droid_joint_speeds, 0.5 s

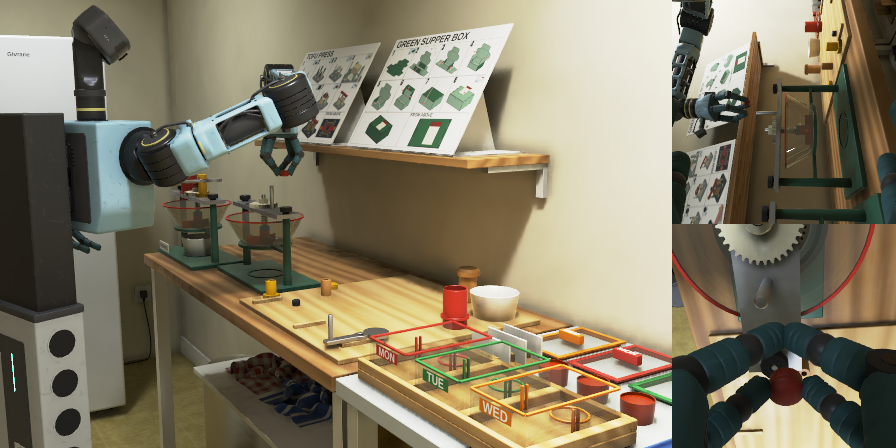R joints 122 44 -100 99 -65 99 -101, 449 -177 290, -1 0 -100, 91 -41 -1, 0, tips 18 -5 129, 19 6 128, -19 17 131, -19 -15 130. L joints 72 129 -128 130 -13 76 40, 164 236 155, 21 -98 3, 3 -3 -100, 112, tips 19 66 131, 19 -66 131, -19 -66 131, -19 66 131. Torso joints 717. Base. Camera -824 -1454 448, 75 65 -16, 65 -76 -1

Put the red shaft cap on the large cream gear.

[-0.16, -0.46, -0.05, -0.20, -0.04, -0.23, 0.19, 0.99, 0.000, -0.024, 0.012, 0.000, 0.035, 0.019, 0.000, 0.036, 0.016, 0.000, -0.035, 0.018, 0.00, 0.00, -0.01, 0.00, 0.00, 0.00, -0.01, 0.00, 0.000, 0.000, 0.000, 0.000, 0.000, 0.000, 0.000, 0.000, 0.000, 0.000, 0.000, 0.000, 0.001, 0.000, 0.000, 0.000]
